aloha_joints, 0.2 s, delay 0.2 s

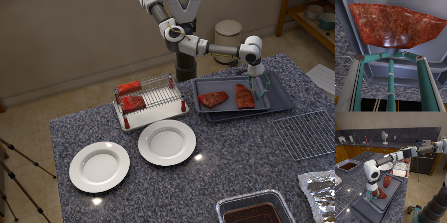R joints 75 -9 -84 57 -113 77 100, 553 271 25, 17 16 -97, -82 57 -5, 14, tips 0 -13 200, 11 7 200, -12 7 200. Torso joints 453. Base. Camera 1710 -300 1258, -68 6 -73, 16 98 -7
[1.306, -0.156, -1.458, 0.995, -1.970, 1.339, 1.754, 0.08, 0.000, -0.013, 0.200, 0.011, 0.007, 0.200, -0.012, 0.007, 0.200, 0.453, 0.000, 0.000, 0.000]

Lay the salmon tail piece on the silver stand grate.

[1.303, -0.215, -1.455, 0.919, -1.980, 1.314, 1.739, 0.10, 0.000, -0.013, 0.199, 0.015, 0.007, 0.201, -0.014, 0.008, 0.200, 0.453, 0.000, 0.000, 0.000]
